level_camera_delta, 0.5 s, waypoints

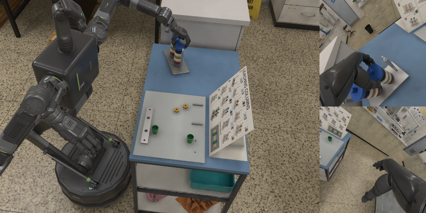R -239 856 563, 0 100 0, 95 0 -32, 96, tips 15 -12 123, 21 106 124, 4 106 125, -13 107 122, -28 104 102. L 163 1115 1451, 0 100 0, -100 0 2, 52, tips 15 -13 125, 24 -79 125, 6 -80 125, -10 -43 56, -22 -42 51. Base. Camera 1283, 3 76 65, 100 -3 0

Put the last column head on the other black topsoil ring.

R500500500 L500501500500500500485t501485498i499508499m500507499r500500500l500500500 B500500500
